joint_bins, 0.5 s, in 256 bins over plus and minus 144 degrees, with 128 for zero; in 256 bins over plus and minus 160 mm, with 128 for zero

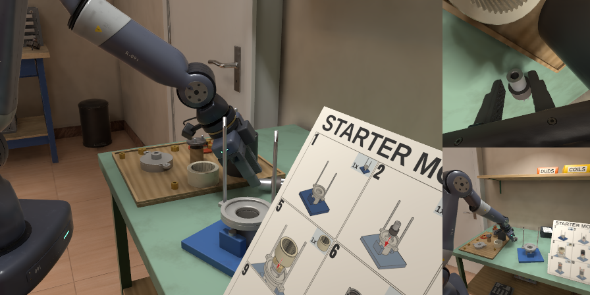R joints -13 30 95 9 24 13, 573 133 40, 49 18 -86, 5 97 23, 34. Torso joints 423. Camera 577 -656 394, -9 93 -35, 100 9 -1

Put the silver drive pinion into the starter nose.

128 130 128 128 126 128 79 128
